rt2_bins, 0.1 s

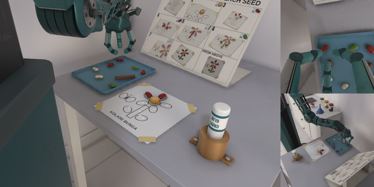R 612 -71 66, 27 -4 -96, -94 -22 -26, 28, tips 0 -23 152, 20 11 152, -19 11 152. Base. Camera -205 -182 366, 85 3 -52, 5 -100 3

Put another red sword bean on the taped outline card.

0 128 128 128 128 128 128 206 128 128 128 128 128 128 128 128 128 128 128 128
